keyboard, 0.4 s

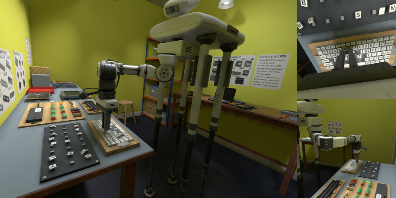R -158 241 523, -1 100 -1, -63 0 77, 14. Base. Camera 284, 2 21 98, 100 -8 0

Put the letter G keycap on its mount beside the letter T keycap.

> d15 f15 w17 e2 x4
